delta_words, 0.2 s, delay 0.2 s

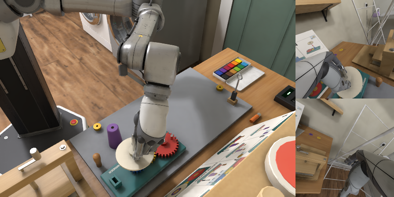R -492 361 276, 0 100 0, 27 0 -96, 104, tips 9 -10 133, 25 112 135, 7 113 135, -11 113 131. L -47 530 347, -33 94 -3, -10 0 100, 13, tips 15 -30 135, 17 -69 135, 7 -49 67, -11 -47 60. Camera 651, -2 71 70, 100 3 0

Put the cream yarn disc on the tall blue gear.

R right 0 L down 30 tipaway 0 close 13t501489497i501509498m500501501r500500500
